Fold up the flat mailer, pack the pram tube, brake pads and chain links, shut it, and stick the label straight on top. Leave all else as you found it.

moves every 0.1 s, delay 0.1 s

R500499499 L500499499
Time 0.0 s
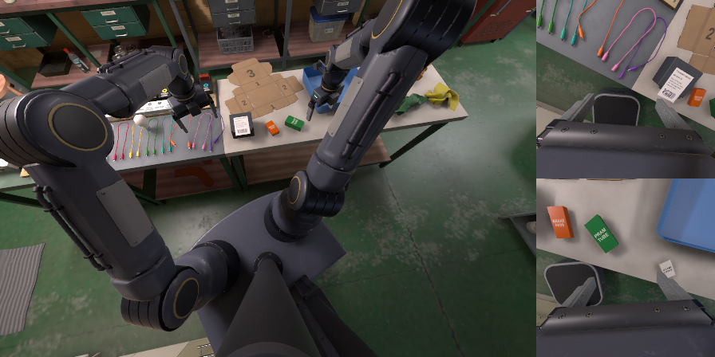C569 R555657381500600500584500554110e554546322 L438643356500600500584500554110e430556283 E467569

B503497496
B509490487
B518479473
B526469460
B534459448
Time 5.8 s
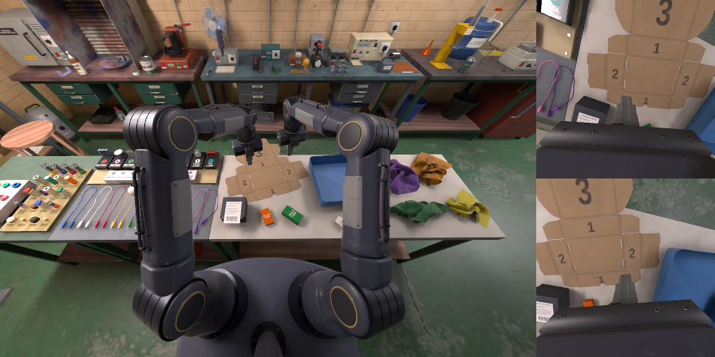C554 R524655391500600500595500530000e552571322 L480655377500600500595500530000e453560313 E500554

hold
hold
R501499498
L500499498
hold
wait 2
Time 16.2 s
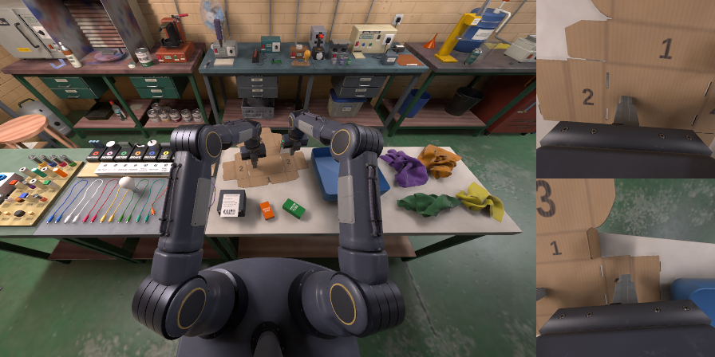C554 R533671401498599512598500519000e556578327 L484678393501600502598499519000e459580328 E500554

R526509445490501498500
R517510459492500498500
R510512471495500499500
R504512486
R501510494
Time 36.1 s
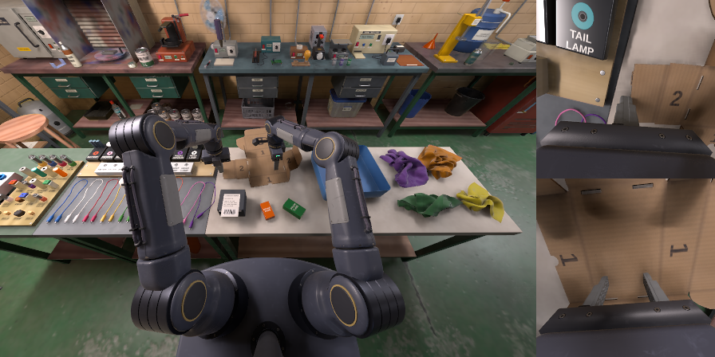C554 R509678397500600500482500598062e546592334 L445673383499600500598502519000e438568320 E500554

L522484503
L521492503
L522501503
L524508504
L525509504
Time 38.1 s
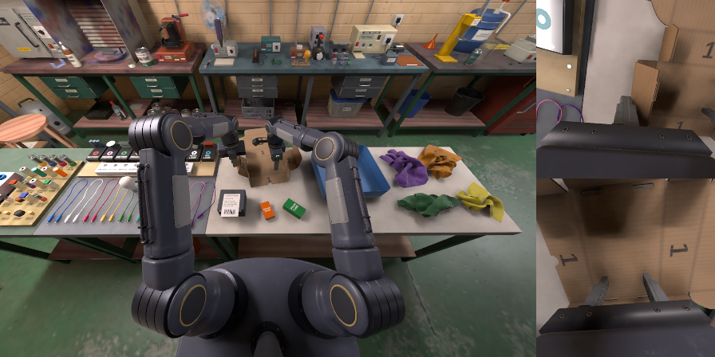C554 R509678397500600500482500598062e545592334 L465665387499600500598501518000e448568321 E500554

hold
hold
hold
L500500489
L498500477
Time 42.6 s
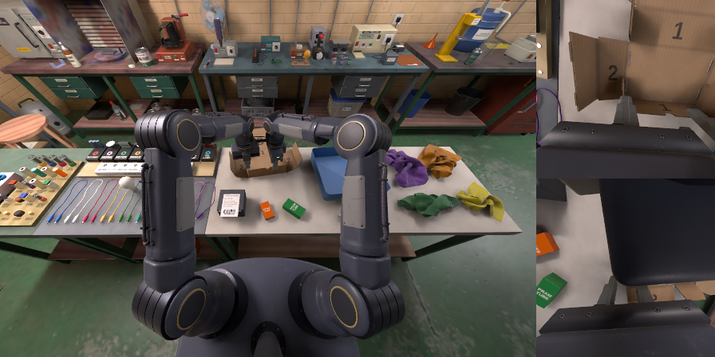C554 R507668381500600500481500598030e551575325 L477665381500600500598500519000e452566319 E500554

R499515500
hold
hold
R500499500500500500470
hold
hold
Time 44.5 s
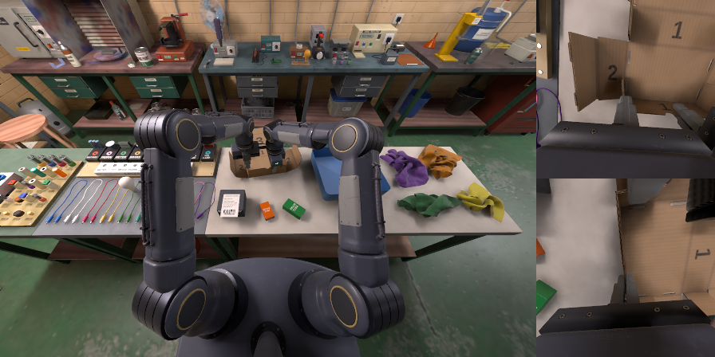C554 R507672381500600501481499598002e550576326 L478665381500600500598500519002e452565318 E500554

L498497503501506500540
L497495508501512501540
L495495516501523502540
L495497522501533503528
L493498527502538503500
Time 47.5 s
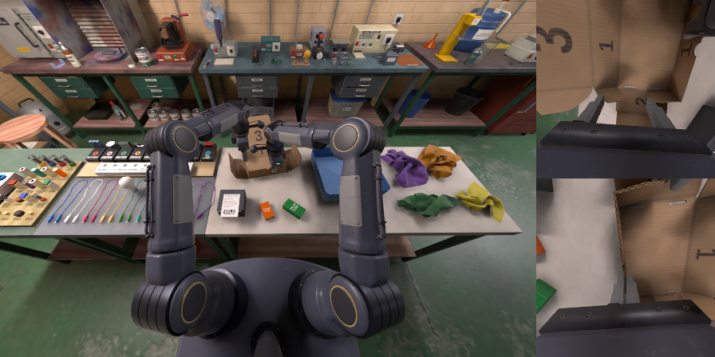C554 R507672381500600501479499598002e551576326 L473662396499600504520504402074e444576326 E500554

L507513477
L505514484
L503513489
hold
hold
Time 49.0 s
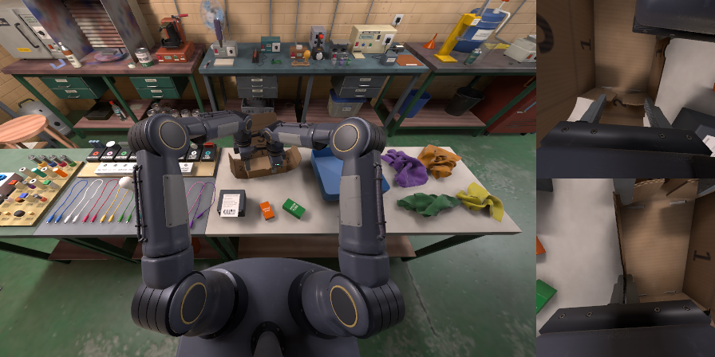C554 R507672381500600502479498598003e551576326 L476665387500600502523502403068e442572324 E500554

L501521490486500498500
L501520492488500498500
hold
hold
hold
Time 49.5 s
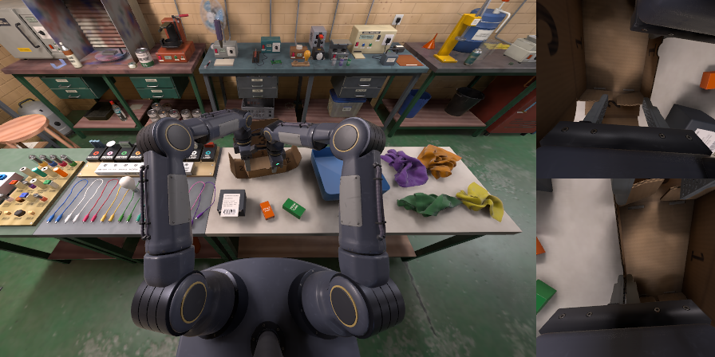C554 R507672381500600501479499598002e551576327 L476666385503600490522490403061e443577327 E500554

hold
hold
hold
R500500500500500500500
hold
hold
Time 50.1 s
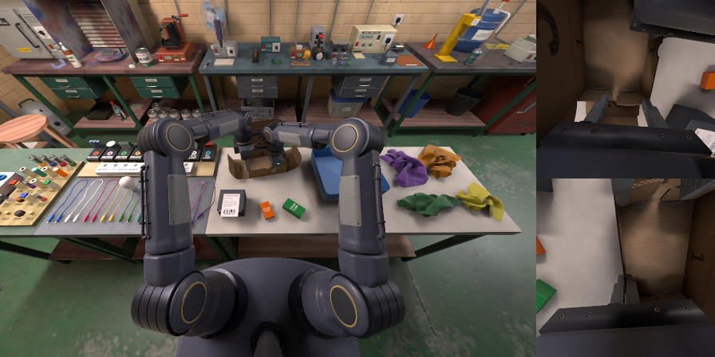C554 R507671381500600501479499598002e551576327 L476666385503599490522490403060e443577326 E500554

hold
R500500500500500500514
hold
hold
R500500501501501500500
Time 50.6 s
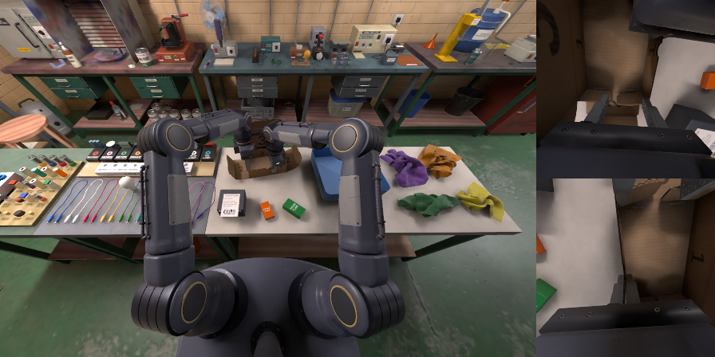C554 R507672381500600501479499598016e551577327 L476666385503599490522490403059e443577327 E500554

R500497500
R501490498499501499500
R502480499499503500528 L499516498500500500503
R504467503499507501500 L499515498502500501500
R510461509498514503500 L499514499504500501500
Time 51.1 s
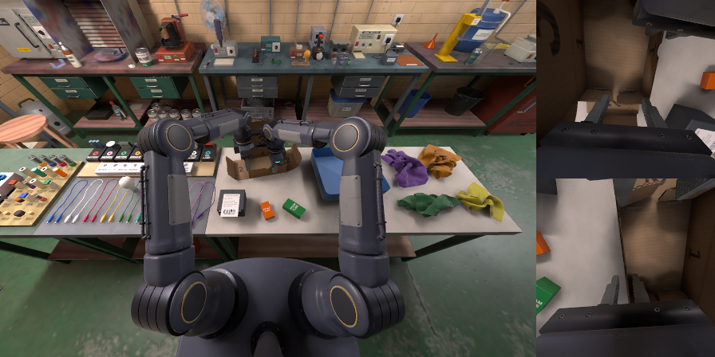C554 R508666381500600500483500598037e551573325 L476666385503599490522490403059e443576326 E500554

R519464517495525506500
R527472523494534509500
R532476527493540510500
R532482527493540510500
R533494527493539509500
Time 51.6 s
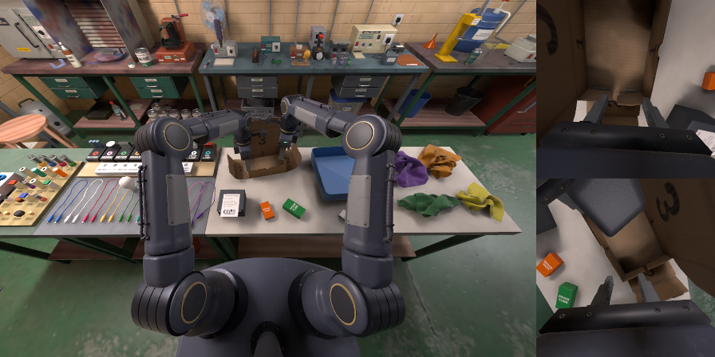C554 R519650391485599495533510594044e559575325 L476665385502600492522492403061e443575326 E500554

R536504528494539509500
R536510528494538509500
R537510529494539509500
R539511530494540510500
R532514526495535510500
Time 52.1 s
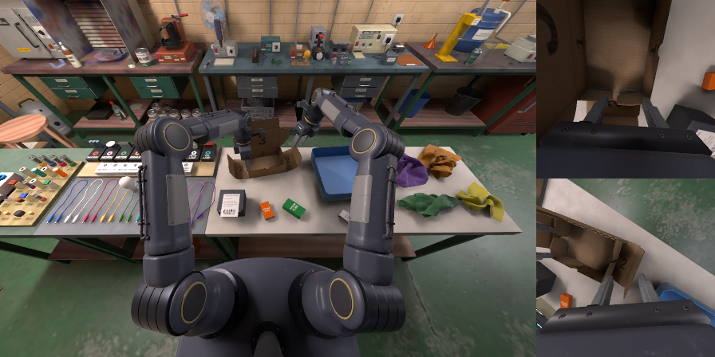C554 R538653406467594500582529549044e568586330 L476665385502600492522492403061e442575326 E500554

R518524518498526511500
R504532509500516511500
R495531502502508510500
R493523499503503507500
hold
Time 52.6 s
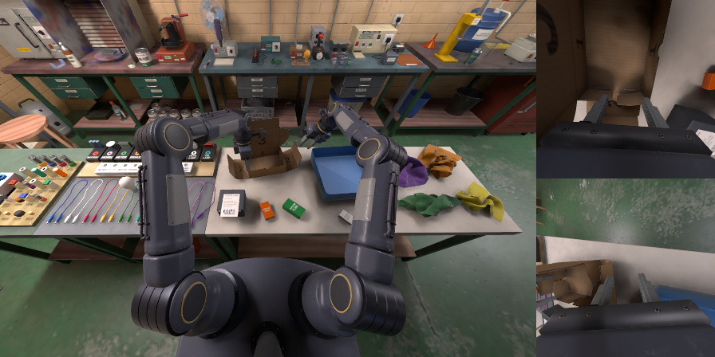C554 R543666412452587511587546518044e576593330 L476665385502600492522492403061e442575325 E500554

R498503499
hold
hold
hold
R487497497500501505500 L499514500504500501504
R474495494500501510500 L499513500506500502500
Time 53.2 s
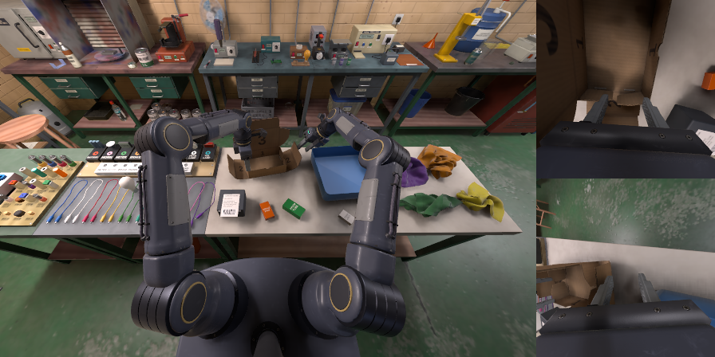C554 R541667412449585513586548519044e576593330 L476665385502600493522493403062e442575325 E500554

R466491492500502513500 L499514500
R465490492500502512500
R464491492501502508500
R463494492502502503500
R467499493504502497500
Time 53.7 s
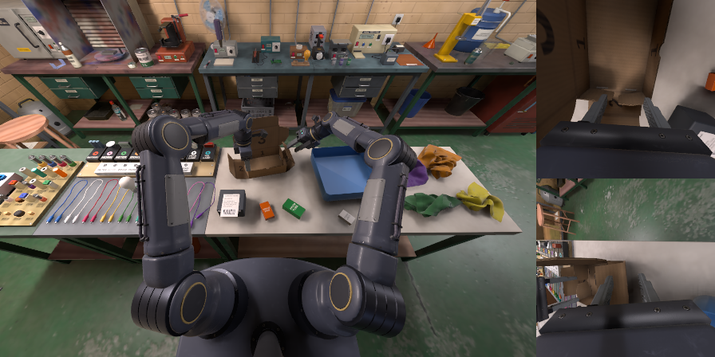C554 R524663408437576516577561517044e577589328 L476665385501600496522496403065e443574325 E500554

R471503493505502493500
R480505495505501491500
R488506497505501488492
R494508499508503482500
R495509499512503477500
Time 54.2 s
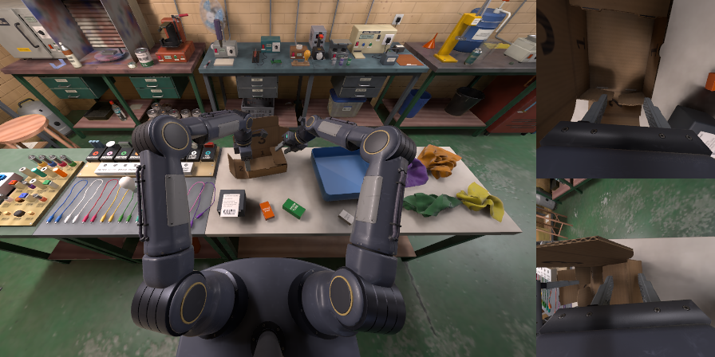C554 R514666406453584526588544519038e567579326 L476665385501600496522496403065e443574325 E500554

R499509500516503477500
R503510500518503480500
R506510501519503482500
R506509501520502483487
R506508501520501488500
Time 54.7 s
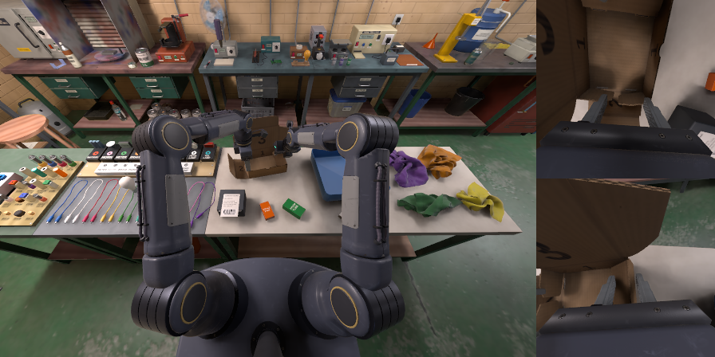C554 R515669407482583552597508522030e542568320 L476665385501600496522496403065e443574325 E500554

R508507501518500494484
R507506501511500498500
hold
hold
R505506500
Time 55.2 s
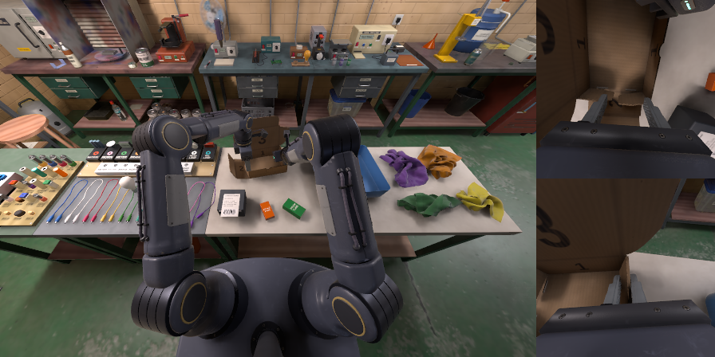C554 R516671407486571569597497523016e532568318 L476665385501600496522496403065e443574325 E500554

R505511500
R505517499
R505523498
R504526497498501498494
R503522497498501498490
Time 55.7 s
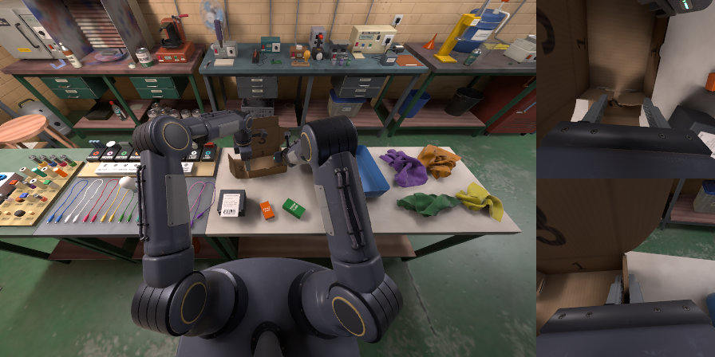C554 R517674407486570570597497522010e530570320 L476665386501600496522496403065e443574325 E500554

R503517497
hold
hold
hold
R502516498499500498500
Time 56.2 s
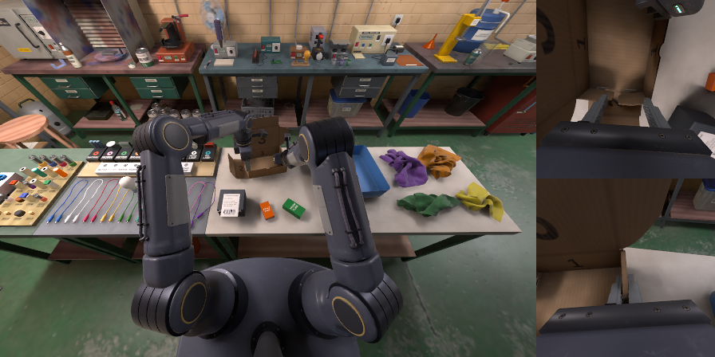C554 R517675407487571569598497522008e530571320 L476665386501600496522496403065e443574325 E500554

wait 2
R502517497499500498510
R502518497499500498504
R502520497
R502519497
hold
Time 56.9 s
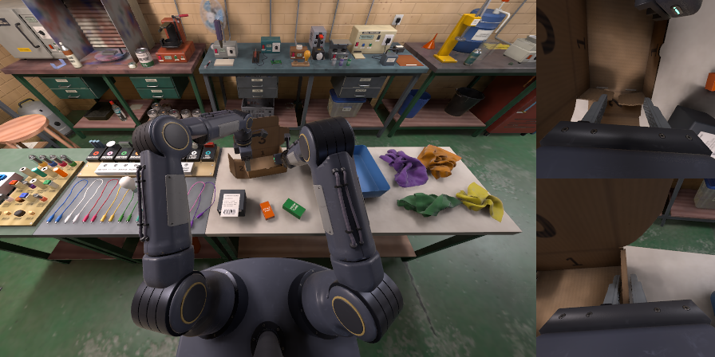C554 R517675407487572568597497523013e531571321 L476665386501600496522496403065e443574325 E500554

hold
R503515498
R502513498
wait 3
R502515498
R503519497
R503522497
R503523497
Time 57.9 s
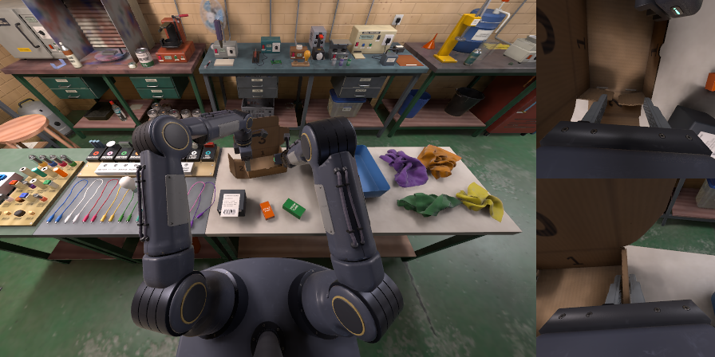C554 R517676407487573567597496523013e531571321 L476665386501600496522496403065e443574325 E500554

R503522497
R503517497
R503513498
R503512499
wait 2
R503503501502502500495
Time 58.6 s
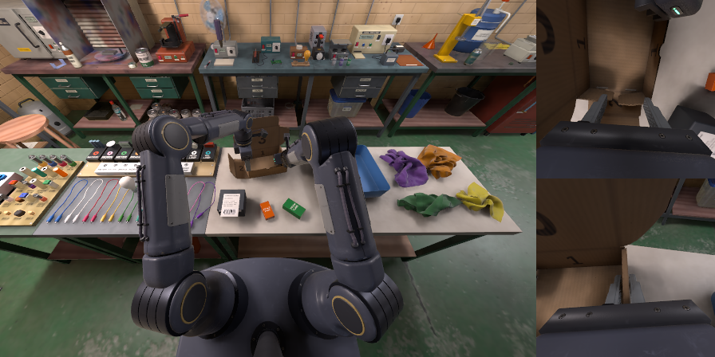C554 R517676407487573567597496523013e532571320 L476665386501600496522496403065e443574325 E500554

R503496502502502500487
R502494503
R501494503
R502497503
R502500503
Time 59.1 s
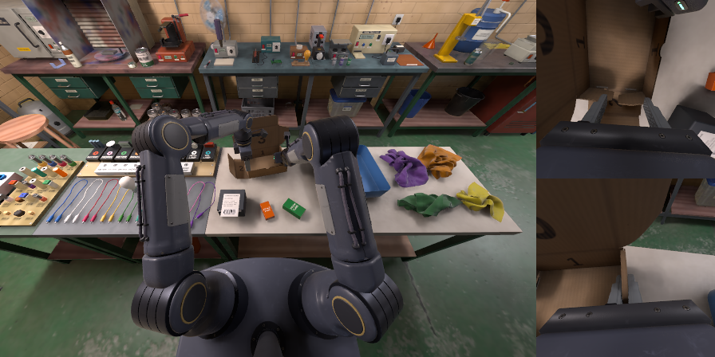C554 R518674406488574566598496522008e532569319 L476665385501600496522496403065e443574325 E500554

R502506502
R503512501
R503516499
R503521498503501498500
R503522498
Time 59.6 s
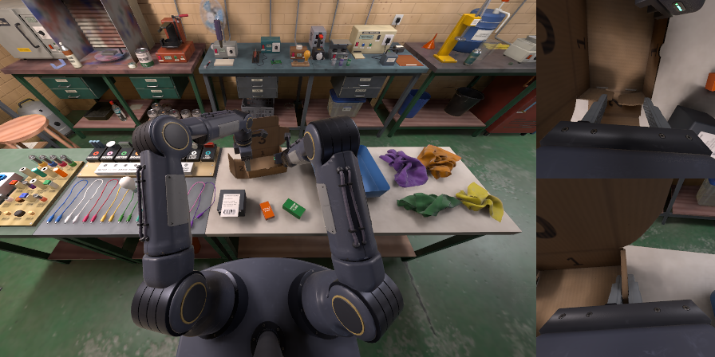C554 R518675407486573567597498522008e533571321 L476665386501600496522496403065e443574325 E500554

hold
hold
R503522498502501498507
R503524497
R503525497
R503526497
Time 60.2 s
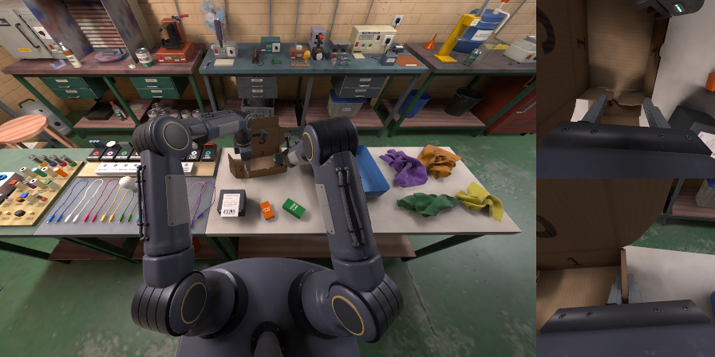C554 R518676407487572568597497522009e532571321 L476665386501600496522496403065e443574326 E500554

R503526497
R503525497
R503526496
hold
hold
R502519497 L499502500
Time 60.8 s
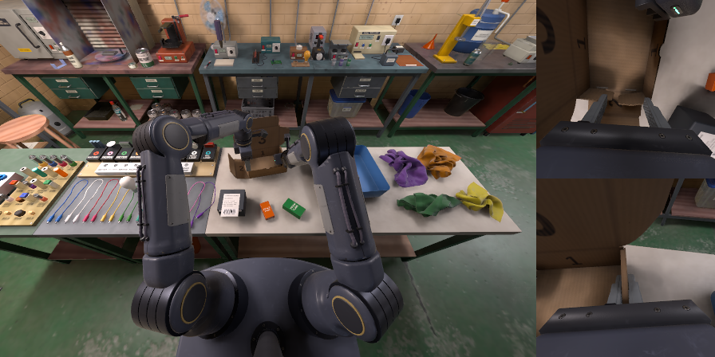C554 R518676407487573568597496522009e531571321 L476665386501600496522496403065e443574326 E500554

R502514498501502499500 L500488500501498500479
R502513498 L499470501501487497500
L498458502501474493500
L490464503499464491500
L481479503498460489500
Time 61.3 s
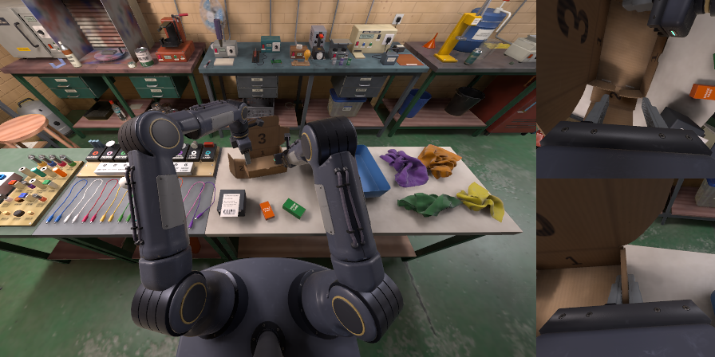C554 R518676406487573567597497522009e531570320 L474651386512599498557492418044e439567319 E500554

L469495504498457488500
L461507504498457488500
L458513504498459488500
L457514505498458488500
L456514505498457489500
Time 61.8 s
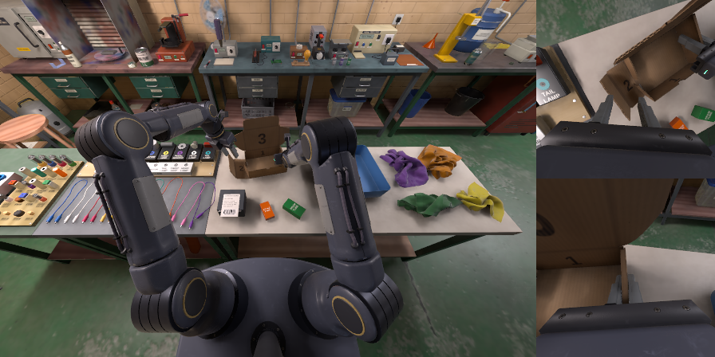C554 R518676406487573567597497522009e532570320 L456654388529595510593475472044e426565313 E500554

L460515505498460489500
L473522505501468488500
L489529505504477489500
L502532504506486491500
L509526503506494493500
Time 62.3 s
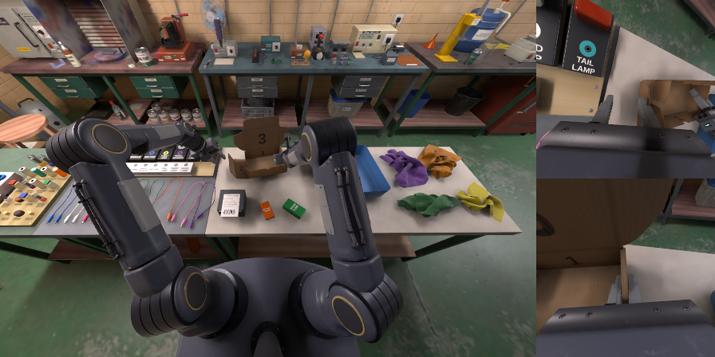C554 R518676406487573567597497522009e532570320 L445668391538587530587455519044e416568311 E500554

L508516501
hold
L502500500
hold
hold
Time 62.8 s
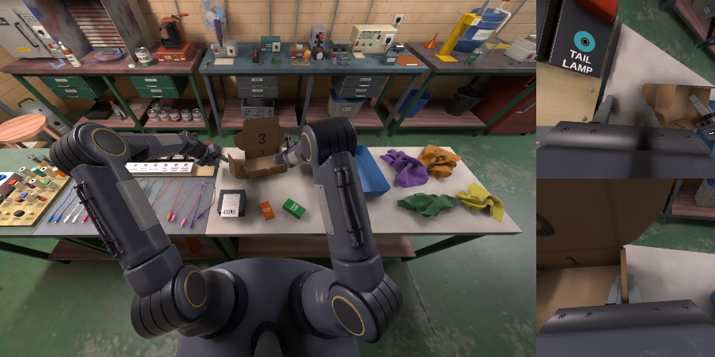C554 R518676406487573567597497522009e532570320 L446670391540586532587453518044e414571312 E500554

hold
hold
L500500499
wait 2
L501500500
hold
L508497501501499497500
L521491504503499493500
L532487507505499490500
L537484508506498489500
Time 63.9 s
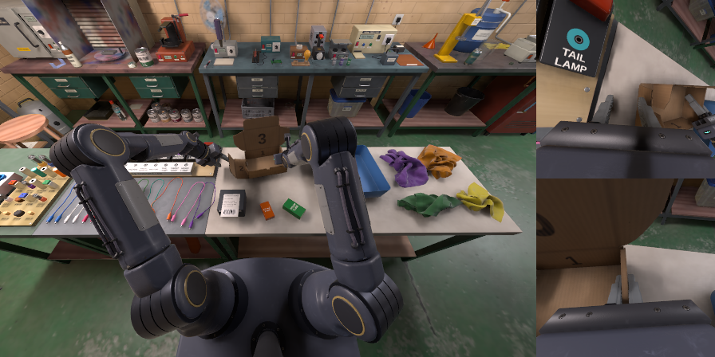C554 R518676406487573567597497522009e532570320 L452668393545583534583448518044e413571312 E500554

L538485508505498491500
L539488508504498495500
L539494508503498501500
L535500506502498506500
L527504505501498510500
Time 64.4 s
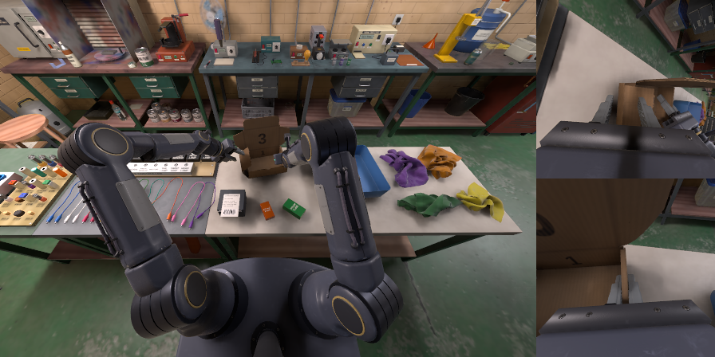C554 R518676406488573567598497522009e531570320 L470663397550576542578440516044e420570315 E500554

L518506503500498512500
L510508501500498516492
L505509500501498523500
L502509499503497528500
L499508499507496528500
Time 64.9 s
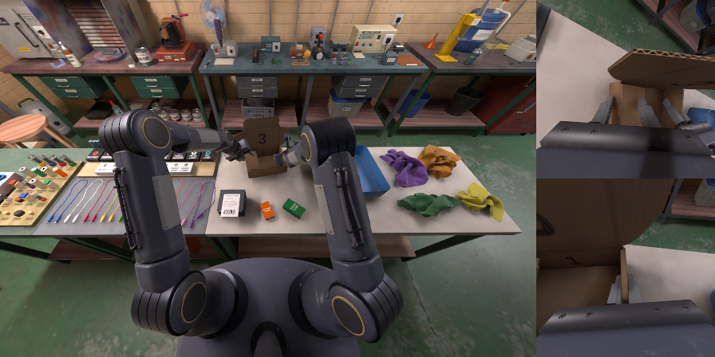C554 R518676406488573567598496522009e531571320 L477667398519587546593469519037e451562316 E500554

L497509499510496525500
L494510498511497524500
L492509499513498522488
L492509498514499516500
L492508499512500510490
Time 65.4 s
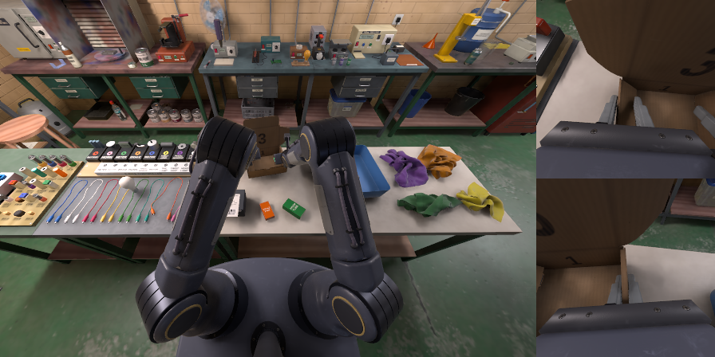C554 R518676406488573567598496522009e531571320 L475670398487578562598500521024e492570308 E500554

L494505499506500505483
hold
hold
hold
hold
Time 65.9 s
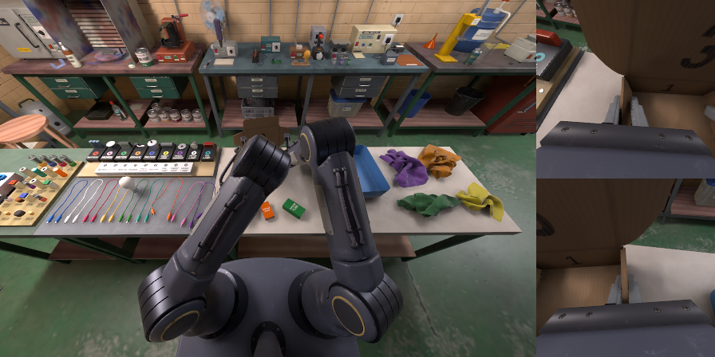C554 R518676406488573567598496522009e531571320 L475671398484571568598503520018e497572306 E500554

hold
L496506498
L496512498
L496519497
L497526496
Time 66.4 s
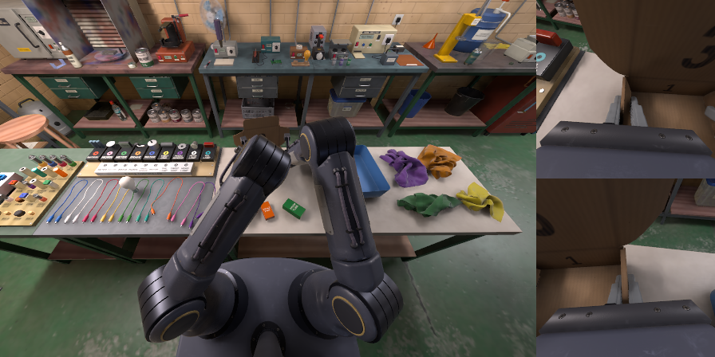C554 R518676407488573567598496521009e531571321 L474672398484570569598502520013e498573307 E500554

L499531495
L500533494
L500531494
L500529495498500502496
hold
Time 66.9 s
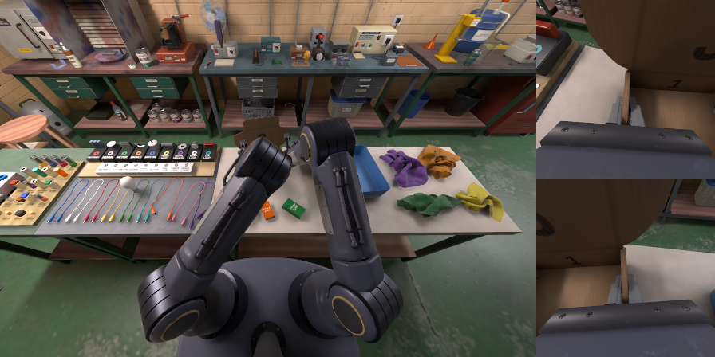C554 R518676407488573567598496521009e531571321 L474676398484572567598503520011e497575309 E500554

R500501501500500500500 L500501501500500500500
hold
hold
hold
hold
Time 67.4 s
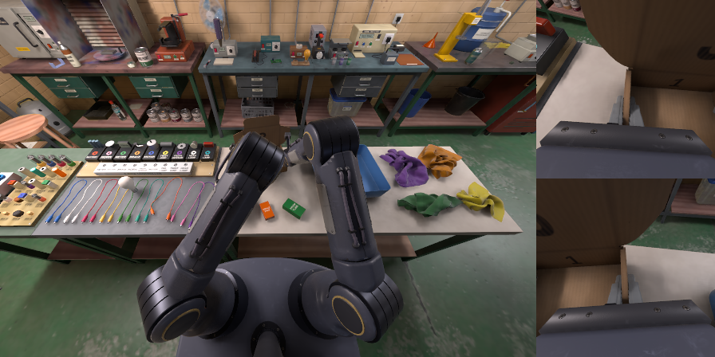C554 R518675406488574566598497521008e532570319 L474675397485574566598501520008e495573308 E500554

hold
hold
hold
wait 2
R499508498502500499500 L499507498502500504500e511511500
R500512497503500498500 L499511497503499505500
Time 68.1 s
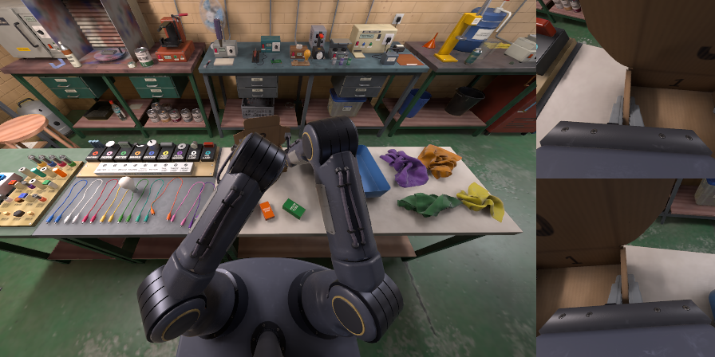C554 R518675406488573567598497521008e531570319 L474675397485573566598501520008e496573308 E500554

R500514497503501498500 L499515496
R500514497502501499500 L499518496501499504500
R499514497 L499520495
L499520495
hold
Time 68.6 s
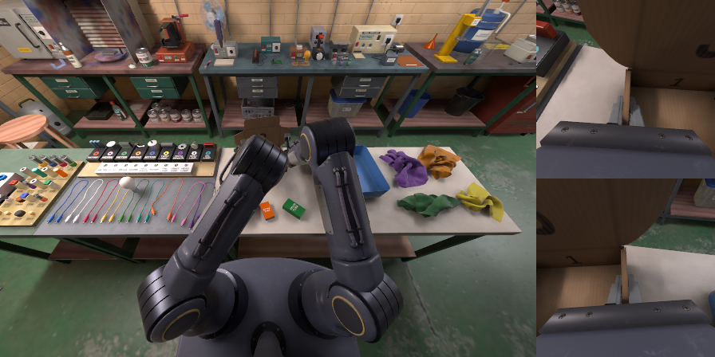C554 R518676407488573567598496522009e531571321 L474676398484573566598504520009e496575309 E500554

L499519494503499503500
hold
hold
hold
L498510496
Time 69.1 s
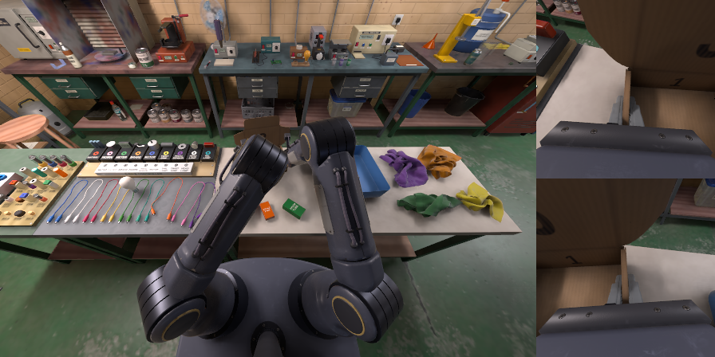C554 R518676407488573567598496522009e531571321 L474676398484573566598504520009e496575309 E500554

L497502498
L497499498
L498498499
L498499499
L498500499
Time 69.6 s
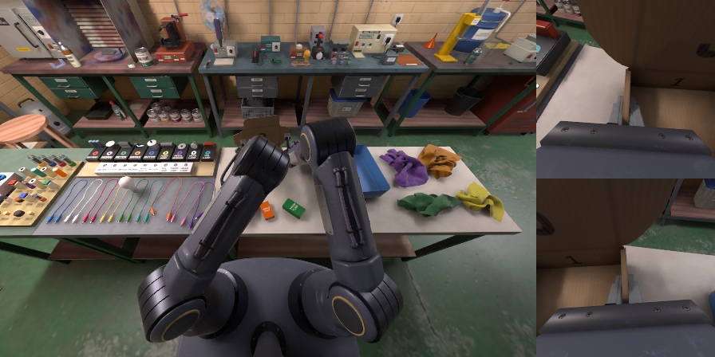C554 R518675407488572568597496522009e531571320 L474675397483572567598504520009e497574308 E500554

L498505499
L498510499
L498515498
L498518498
L498520497
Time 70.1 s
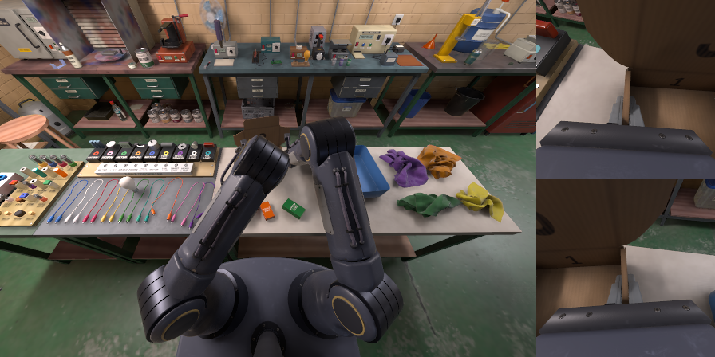C554 R518676407488573567597496522009e531571321 L474676398484573567598504520009e497575309 E500554

L497520497
L497520497
L497521497
hold
hold
L497522497
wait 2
L500501501500500500500
hold
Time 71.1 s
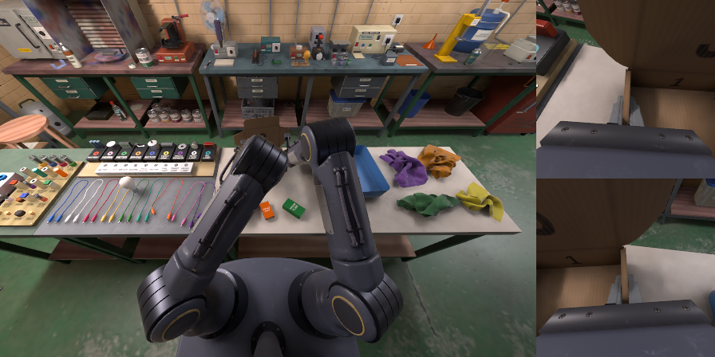C554 R518676407488573567598496522009e531571321 L474676398484573566598504520009e495574309 E500554

L499500502
hold
hold
L500500499500500500500
hold
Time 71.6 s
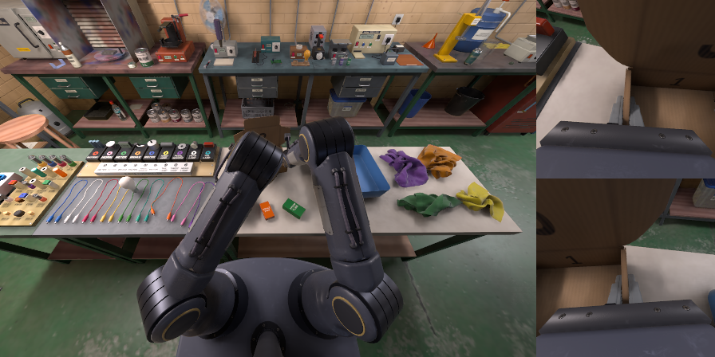C554 R518676407488573567598496521009e530571320 L474676397486575565598502519008e493573309 E500554

L500499500
hold
L500499499500500500500
hold
hold
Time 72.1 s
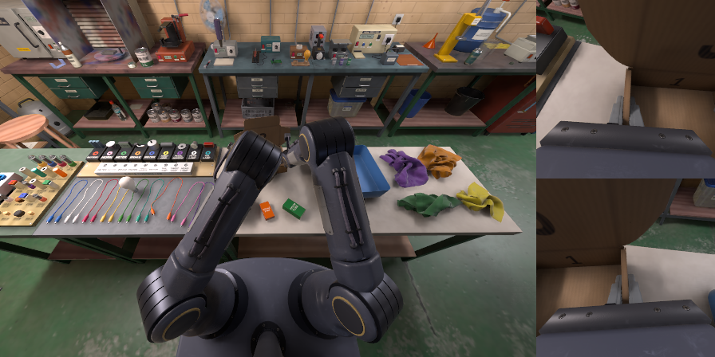C554 R518676406488573567598496521009e531571319 L474676397486575565598501520008e493572309 E500554

L500499500
L500500500500500500505
L499508499502500502500
L496518498505499505500
L496522497504499506500
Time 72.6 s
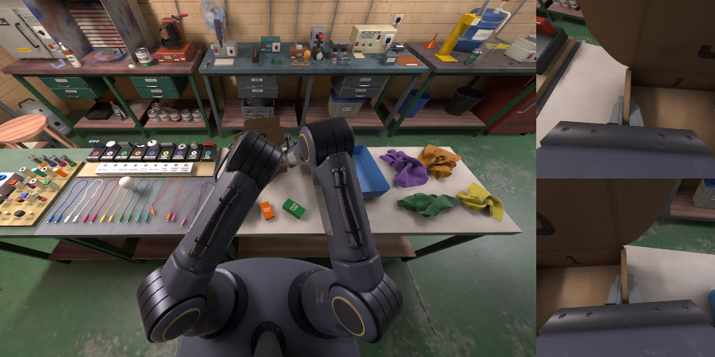C554 R518676407488573567598496521009e530571320 L474676398485573567598503519013e495574310 E500554

L496522496
L497522496502499502497
hold
hold
hold
